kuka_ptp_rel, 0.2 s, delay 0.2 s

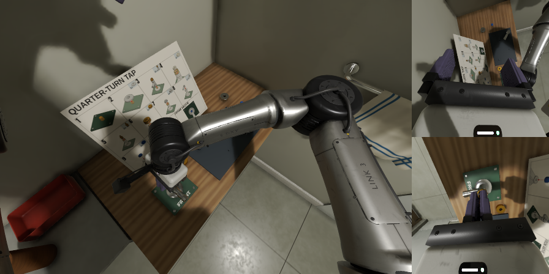R joints 93 9 -92 114 -77 70 -31, 321 102 146, -24 25 -94, 72 69 0, 5. L joints 98 26 -40 93 -95 100 -4, 530 104 518, 48 -54 -70, -87 -42 -27, 94. Torso joints 263. Base. Head -4 62. Camera 225 -5 574, 47 -4 -88, -8 -100 0

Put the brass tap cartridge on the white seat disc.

R: PTP_REL {A1 -0.37, A2 -0.03, A3 -0.36, A4 0.01, A5 -0.49, A6 -0.24, A7 0.00}
R: GRIP(0.2)
